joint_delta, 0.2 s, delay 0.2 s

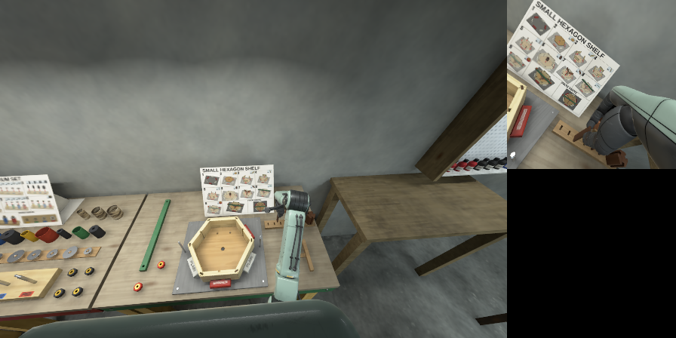R joints -73 17 111 9 -95 -12, 192 542 200, 0 -4 -100, 2 100 -4, 0, tips 19 42 148, 21 70 150, 9 52 77, -13 50 69. Torso joints 755. Base. Head 86 42. Camera 36 83 902, 5 74 -67, 100 -7 0

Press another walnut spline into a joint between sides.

R397439639437437594501t502518494i503484494m500502499r500501498 B500500500 E500500
